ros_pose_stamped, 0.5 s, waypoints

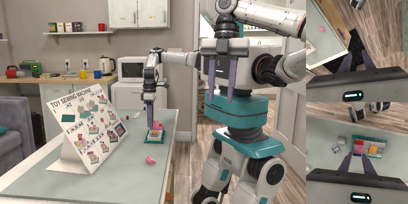R 358 -250 890, 0 0 -100, 47 88 0, 41. L 353 313 1141, 15 13 -98, -68 73 -1, 41. Base. Camera 787 893 1303, -35 -90 -24, -93 37 -2
right_pose: {position: {x: 0.3579, y: -0.2502, z: 0.8902}, orientation: {x: 0.240, y: 0.971, z: 0.002, w: 0.001}}
right_gripper: {position: 0.0412}
left_pose: {position: {x: 0.3534, y: 0.3127, z: 1.1408}, orientation: {x: -0.365, y: 0.926, z: 0.034, w: 0.094}}
left_gripper: {position: 0.0411}
base: {forward: 0.0000, left: 0.0000, turn_left: 0.000}

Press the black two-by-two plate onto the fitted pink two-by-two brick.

right_pose: {position: {x: 0.3577, y: -0.2504, z: 0.9382}, orientation: {x: 0.240, y: 0.971, z: 0.002, w: 0.001}}
left_pose: {position: {x: 0.3533, y: 0.3127, z: 1.1408}, orientation: {x: -0.365, y: 0.926, z: 0.034, w: 0.094}}
